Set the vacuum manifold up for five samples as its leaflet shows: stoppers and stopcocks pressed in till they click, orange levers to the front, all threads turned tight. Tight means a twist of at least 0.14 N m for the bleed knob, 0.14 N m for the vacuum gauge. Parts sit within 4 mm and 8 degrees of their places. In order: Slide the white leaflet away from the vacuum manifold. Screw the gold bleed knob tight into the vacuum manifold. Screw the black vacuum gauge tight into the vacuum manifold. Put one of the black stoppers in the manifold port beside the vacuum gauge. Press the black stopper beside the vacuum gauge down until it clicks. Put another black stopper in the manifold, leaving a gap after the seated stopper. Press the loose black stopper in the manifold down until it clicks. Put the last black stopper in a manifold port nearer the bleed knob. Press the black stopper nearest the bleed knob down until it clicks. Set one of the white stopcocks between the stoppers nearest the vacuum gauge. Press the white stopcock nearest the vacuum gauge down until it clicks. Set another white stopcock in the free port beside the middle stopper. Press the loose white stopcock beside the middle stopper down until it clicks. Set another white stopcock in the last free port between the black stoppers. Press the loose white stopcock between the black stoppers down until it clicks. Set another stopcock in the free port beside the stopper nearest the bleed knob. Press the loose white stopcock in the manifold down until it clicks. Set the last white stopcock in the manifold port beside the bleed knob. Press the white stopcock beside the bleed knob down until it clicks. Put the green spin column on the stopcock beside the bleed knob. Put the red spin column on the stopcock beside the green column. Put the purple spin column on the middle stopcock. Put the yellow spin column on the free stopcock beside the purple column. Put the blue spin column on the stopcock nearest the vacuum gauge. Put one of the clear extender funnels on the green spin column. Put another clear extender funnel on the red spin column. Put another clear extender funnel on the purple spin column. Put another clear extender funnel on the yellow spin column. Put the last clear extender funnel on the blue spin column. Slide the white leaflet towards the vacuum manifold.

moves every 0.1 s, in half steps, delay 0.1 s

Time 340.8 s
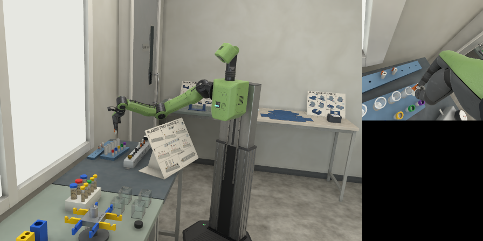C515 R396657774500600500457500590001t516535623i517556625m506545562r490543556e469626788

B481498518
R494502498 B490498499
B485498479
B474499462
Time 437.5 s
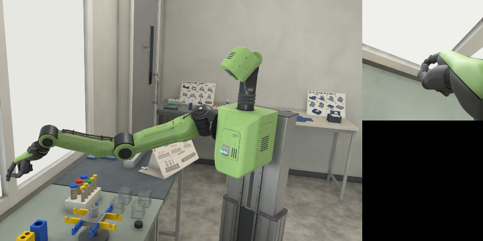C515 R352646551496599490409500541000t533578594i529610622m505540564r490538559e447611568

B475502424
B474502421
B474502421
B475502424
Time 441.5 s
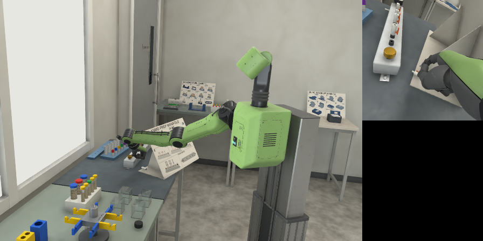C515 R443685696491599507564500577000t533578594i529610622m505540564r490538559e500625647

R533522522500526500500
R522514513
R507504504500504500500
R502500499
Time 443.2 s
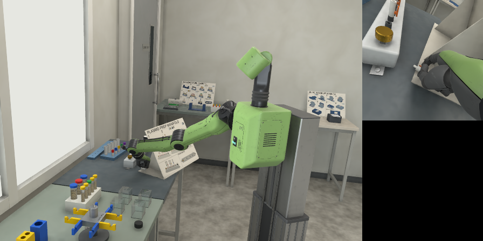C515 R446699698490599506555500583000t533578594i529610621m505540564r490538559e502629646

R495498489500496500500
R496498493
hold
hold
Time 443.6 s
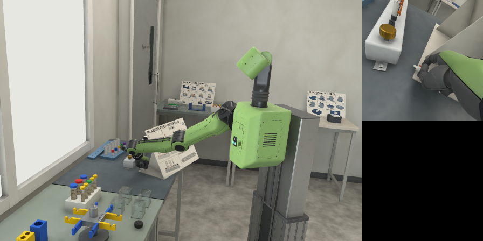C515 R445699697490599506554500584000t533578594i529610621m505540564r490538559e503630645

hold
hold
R497500497500498500500
R496500493500496500500
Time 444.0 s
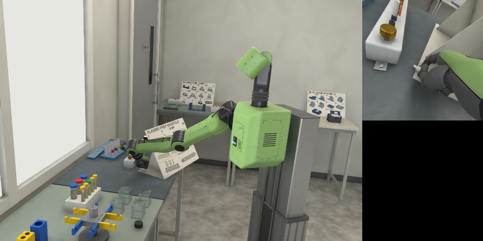C515 R445699697490599506553500585000t533578594i529610621m505540564r490538559e503630645

R495500491500496500500
R496498493
R497486497500502500500
R496474501500508500500
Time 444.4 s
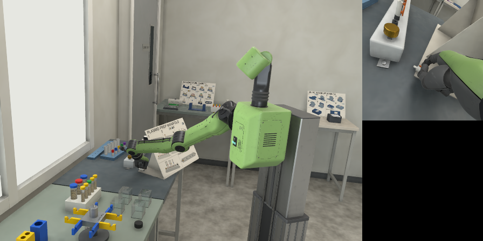C515 R444698695490599506552500585000t533578594i529610621m505540564r490538559e503631645

R495470504504514505500
R495474504507516511500
R496476501509514512500
R496478501509512512500
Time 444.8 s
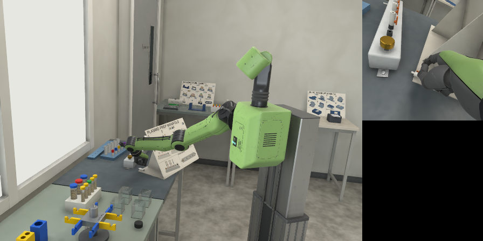C515 R442692696485598512561500579000t533578594i529610621m505540564r490538559e503630647

R498486501506508509500
hold
hold
hold
hold
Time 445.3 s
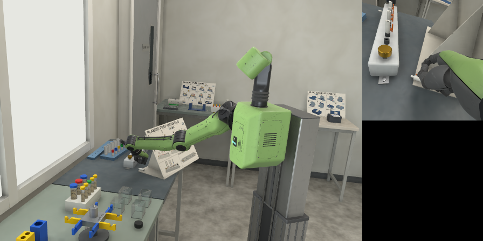C515 R442690696482597515564500577000t533578595i529610621m505540564r490538559e505630647

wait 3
Rt499498502i499500500
Rt498484517i496499501m500501502r500500501
Rt494457530i491497502m501501505r500501503
Rt489431528i491496502m501503508r500501504
Rt486430513i492496501m501502507r500501505
Rt487449500i494498501m500502505r500501504
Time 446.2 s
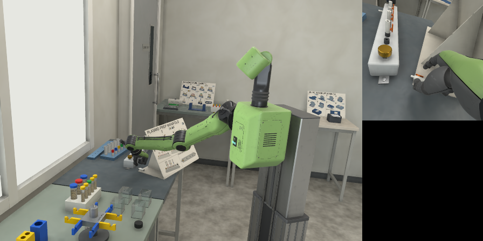C515 R442690696482597515564500577033t525526627i520607623m506542570r490539562e505630647

Rt492473495i497499500m500501503r500502503
Rm500501502r500501502
hold
Rt500499500
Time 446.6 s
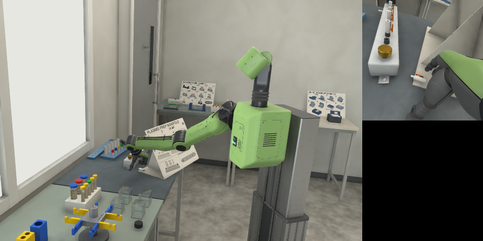C515 R442690696482597515564500577071t515488623i515606623m506543574r490540566e505630647

hold
hold
hold
hold
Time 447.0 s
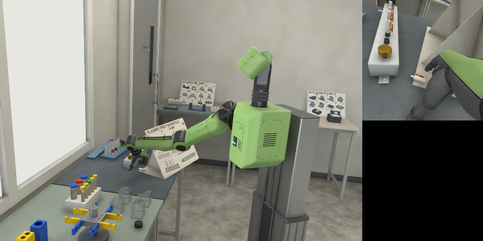C515 R442690696482597515564500577071t515488623i515606623m506543574r490540566e505630647

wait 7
Rt500501500i500498501
Rt500509501i500484501
Rt500514501i500482497
R502502499t500514498i500486495
R502502501t500512493i500488484
R502502501t500513485i501489486
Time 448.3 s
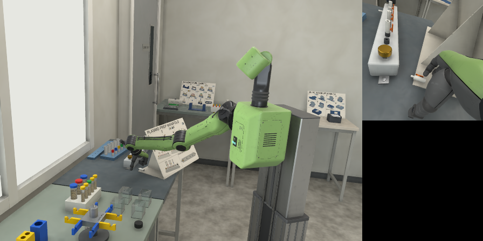C515 R442690696482597515564500577046t515503623i515586620m506543574r490540566e505630647

R501502504501502502500t500511485i501490490
R503502503t501512489i501491497
R503502503t500506496i500500499
R503502503502500501500t500504498i500498499m500500499r500500499
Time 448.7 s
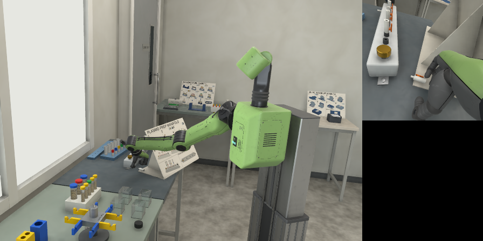C515 R443691697481597516564500577024t516518607i517572608m506543574r490540566e505630647

R503502503t500503500i500497500m500501500r500501500
R504504505501502502500m500500501
R504504505t501503500m500500501r500500501
R504504505501502502500t501501500
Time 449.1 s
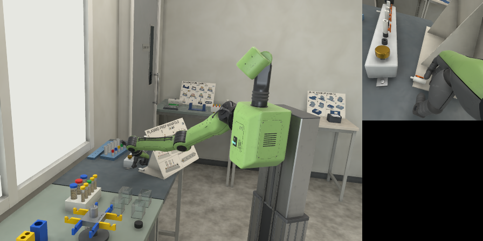C515 R443692698480597517565500576019t516522607i517569608m506544575r490541566e505631648

R504504505502502501500t500502499i500497499m500500499r500500499
R504504505502502501500t500501500i500500499r500500499
R504504505i500501500
R504506507501502502500r500500501
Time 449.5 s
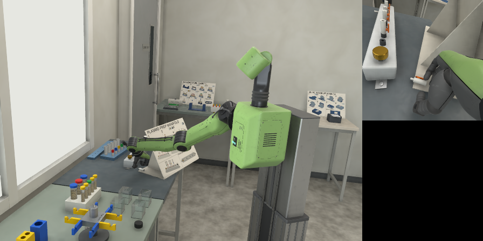C515 R444693699480596518566500575017t517524606i517568607m506544574r490540565e506631648

R504506507502502501500
R504504507503502503500
R504506507
R506506507502502501500
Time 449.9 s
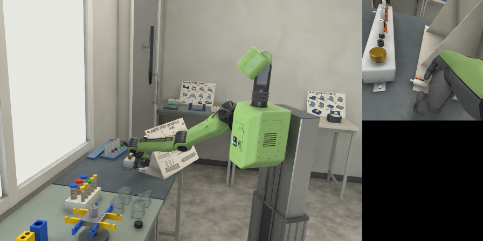C515 R445694701478596520567500574017t517524607i517570608m506544574r490540566e506631648

R506506507502502501500
R505506509
R505506509502500501500
R505506509503502503500
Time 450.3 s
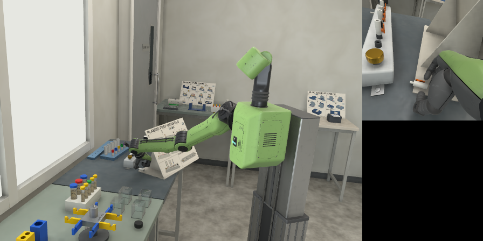C515 R446695703477595521568500574017t517524607i517570608m506544574r490541566e507631649

R506508509503502503500
R506508509
R505508509502500501500
hold
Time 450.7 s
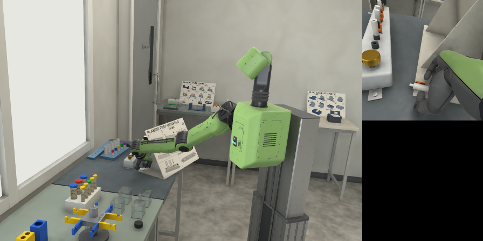C515 R447697705476594523568500573017t517524607i517570608m506544574r490541566e508632649

hold
hold
R503508503500496500500
R504516505500492500500
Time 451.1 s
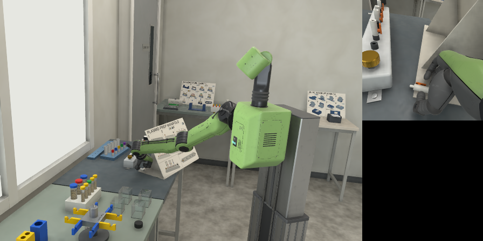C515 R447698706475594523567500574017t517524607i517570608m506544574r490541566e508632649

R503518503500492500500
R500512500500494500500
R500510500500494500500
R500510500500494500500
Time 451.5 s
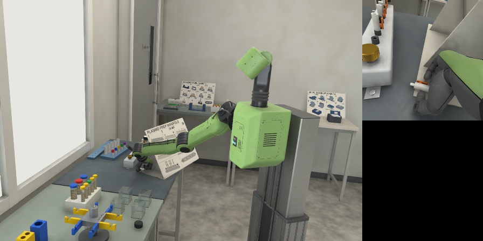C515 R447701706474594522563500577017t517524607i517570608m506544574r490541566e509633649

hold
hold
hold
hold
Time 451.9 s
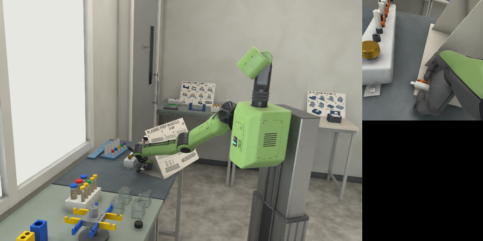C515 R447702706474594521562500578017t517525606i517570608m506544574r490541566e509633649

hold
Rm500500501
hold
hold
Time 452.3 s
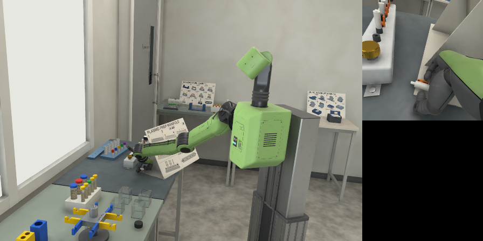C515 R447702706474594521562500578017t517525606i517570608m506544574r490541566e509633649

Rt501504500i501495500
hold
Ri500495500
Rt500502500i500495500
Rt500502500i499500500
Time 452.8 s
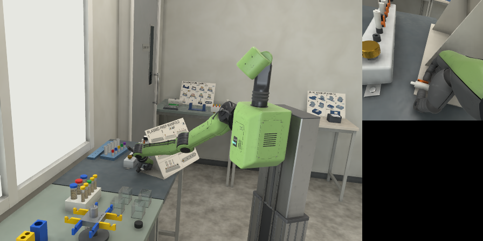C515 R447702706474594521562500578010t518529606i518564608m506544574r490541566e509633649

Rt500502500i500501500
Rt500503500
Rt500500499i501497499m500500499r500500499
Rt500502499i501494498m500500497r500500497
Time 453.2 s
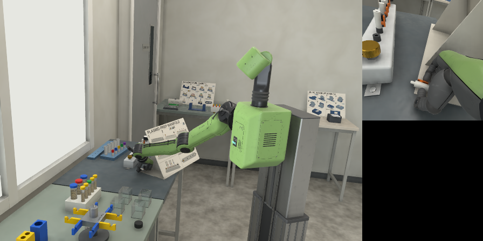C515 R447702706474594521562500578008t518531606i518565608m506544575r490541566e509633649

hold
Rt500503499m500500497r500500497
Ri500497499m500500497r500500497
R499494498500504500500t500501500i500498500m500500497r500500497
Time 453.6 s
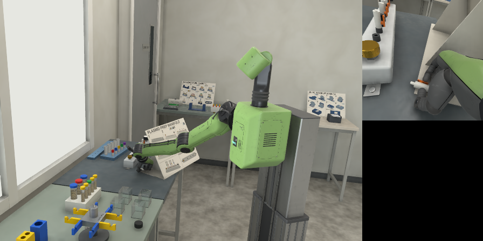C515 R447702706474594521562500578007t518531606i518562607m506544570r490541562e509633649

R499488498500506500500m500500497r500500497
R500486500500508500500r500501498
R500484500500508500500t500502499i500497499
R497476497500510500500
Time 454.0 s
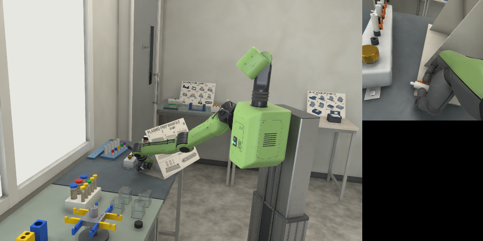C515 R447699706475594522566500575006t518531606i518562608m506544568r490541559e508632649

R496470493500510500500
R495466491500510500500
R496468493500510500500
R496480495
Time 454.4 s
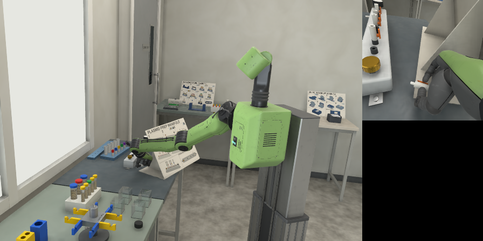C515 R446693705477594524572500569006t518532605i518562608m506544568r490542559e507630649

R499494498500502500500
hold
hold
R492494492498486494500
R481486484499470488500
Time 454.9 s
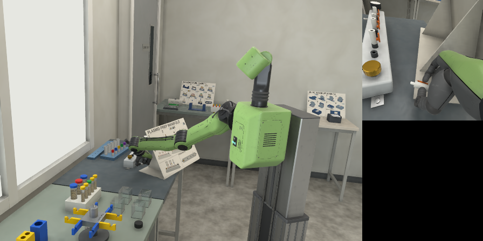C515 R446692704477594524572500570006t518532605i518562608m506544568r490542559e507630650

R479480483498464486500t500500501r500500501
R479480483498464486500
R481480482500464485500
R481478482500464485500
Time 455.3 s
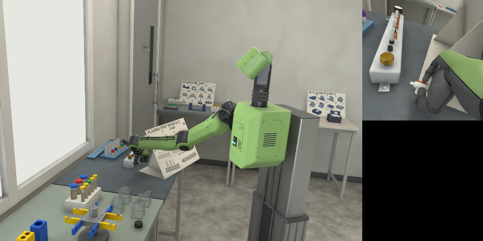C515 R442688701482597517551494586006t518531606i518562608m506544568r490542560e509631651

R483476484500464485500
R484476486502466485500
R484476486502466485500
R486474485502466485500
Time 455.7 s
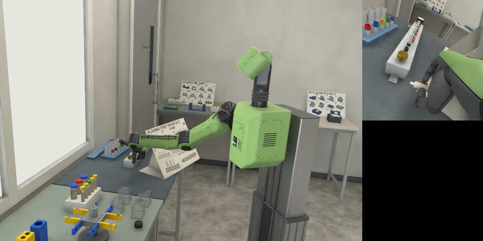C515 R439683697488598514526489596006t518531607i518562608m506544568r490542560e511631653

R486472487504466484500
R487470489506466484500
R488468493506466484500
R488466495505466482500
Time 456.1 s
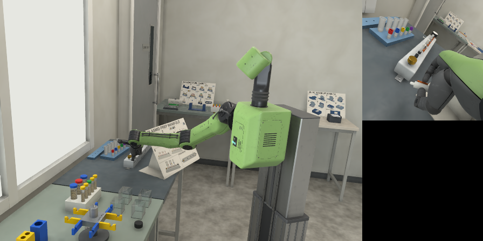C515 R436677695497599516499484599006t518531607i518562608m506544568r490542560e513630655

R487464497507468481500
R487460499508468483500
R487456506510468483500
R488452509512468482500
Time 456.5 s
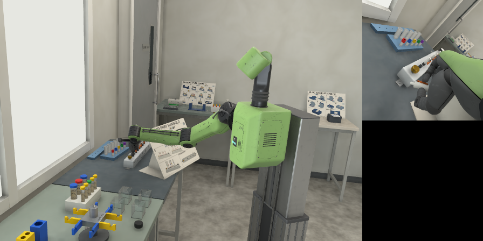C515 R434669695506597522473480594006t518531607i518562608m506544568r490542560e513628658

R487446514514470482500
R489442522513472480500
R489436528515472479500
R491428534518472481500
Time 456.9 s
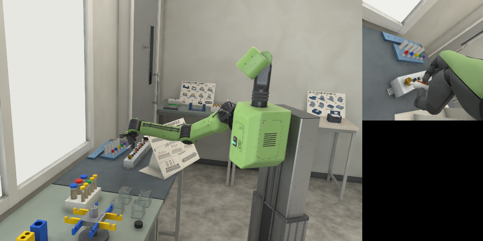C515 R432657699514593533450478584006t518531607i518562608m506544568r490542560e512623661

R495422541519474480500
R498418546521476480500
R501416549523478477500
R502416547523478477500t500502499
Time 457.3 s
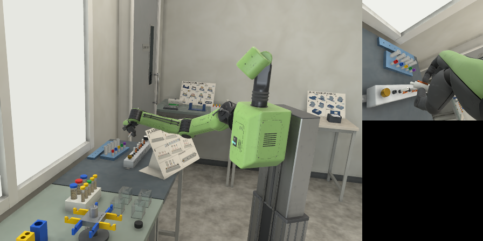C515 R431640709520584550432476569006t518531607i518562608m506544568r490542560e511615665

R503416543523480479500i501496498r500500499
R506418538525480479500t500503498m500500499
R508424529525480479500i501495498m500501498r500501498
R505430519525480479500t499502499i500497498
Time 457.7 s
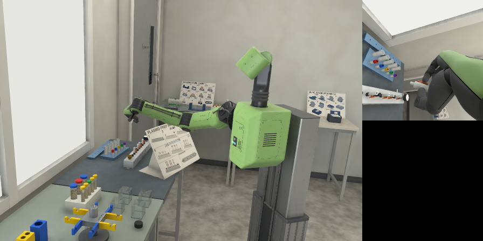C515 R432621719524571567418477553006t518532606i518562608m506544567r490542559e513608669

R503436510525480479500t499501500r499500500
R501442502525480479500m500499501r500499501
R501448496525480479500m500499502
R499454490525480479500r500500501
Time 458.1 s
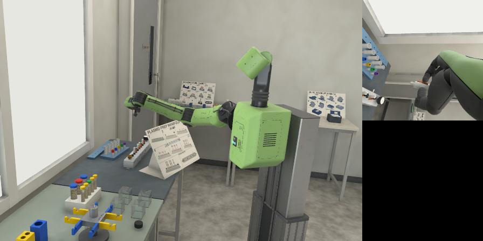C515 R432607721522553582408483536006t518532606i518562608m506544566r490542559e515603672

R497456482525480479500
R497462480521482480500
R498476486513490488500
R498494494505496496500
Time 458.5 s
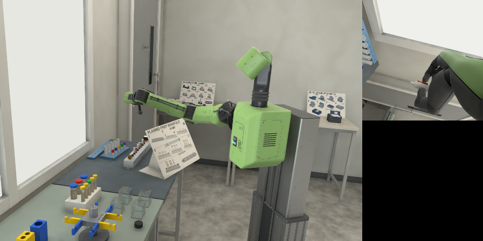C515 R431598718517535592403493521006t518532606i518562608m506544568r490542560e517600674

hold
hold
hold
hold
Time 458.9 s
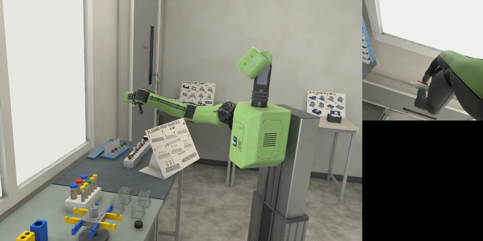C515 R431598718517534593402493520006t518532606i518562608m506544568r490542560e517600674

B500500504
B499500515
B498500532
R499500494 B497500548
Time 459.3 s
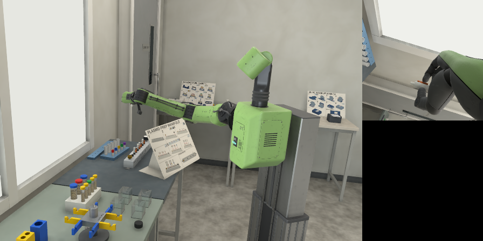C515 R425598711513534593402493516006t518532606i518562608m506544568r490542560e513600671

B497500560
R499498494 B496500567
R499498496500500500500 B496500570
B496500567
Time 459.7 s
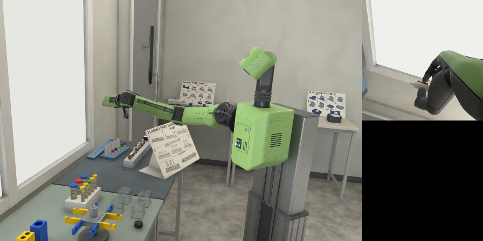C515 R402598677494534594400493497006t518532606i518562608m506544568r490542560e496601655

B497500561
R500500500 B497500550
R500500502 B498500536
B499500519
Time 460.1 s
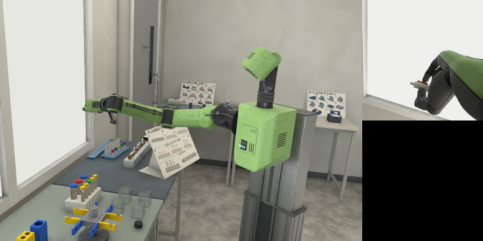C515 R388598648480534592402493481006t518532606i518562608m506544568r490542560e484601641

R501498504 B503500507
R501500506 B513500506
B527500513
B540501521
